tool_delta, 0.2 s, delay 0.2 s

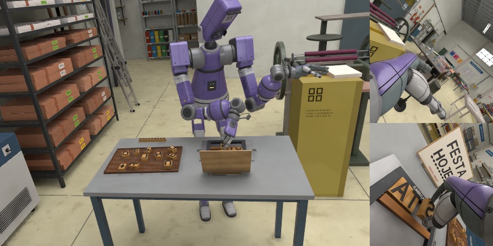R 147 757 1334, -46 89 6, -13 0 -99, 28, tips 15 16 124, 15 75 125, 6 45 63, -10 43 55. L 667 433 1424, 77 14 -62, -63 6 -77, 96, tips 15 12 123, 21 -106 124, 4 -106 125, -13 -107 122. Base. Camera 820, -4 42 91, 100 9 0

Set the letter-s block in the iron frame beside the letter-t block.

R511501517500500500485t500514498i501487497r500500500 L500500500 B500500500
